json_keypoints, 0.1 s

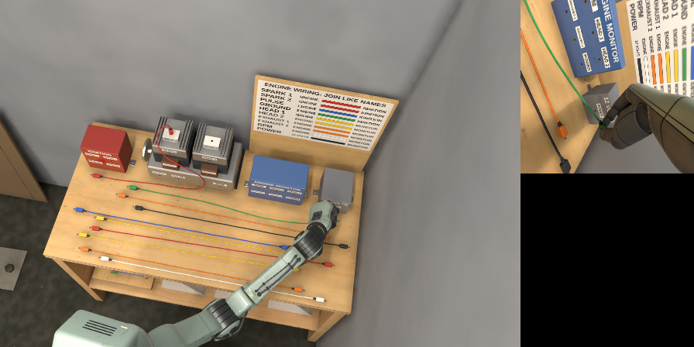R 736 -389 107, 29 -55 -78, 92 37 7, 0, tips 18 45 148, 22 71 150, 8 54 75, -14 51 67. Base. Camera 36 -247 1746, 43 8 -90, 30 -95 6
{"arm": {"points": [701.2, -322.1, 200.8, 726.3, -392.4, 106.3, 744.8, -384.9, 107.8], "thumb": [18.0, 45.3, 148.0], "index": [21.8, 71.1, 150.4], "middle": [8.0, 54.0, 74.9], "ring": [-13.6, 51.3, 67.0]}, "base": [0.0, 0.0, 0.000]}

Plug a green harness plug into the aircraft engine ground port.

{"arm": {"points": [655.8, -310.0, 236.8, 695.7, -375.6, 144.0, 712.9, -365.6, 146.5], "thumb": [25.2, 78.3, 133.0], "index": [29.0, 35.2, 132.5], "middle": [8.0, 54.0, 75.9], "ring": [-13.6, 51.4, 67.0]}}
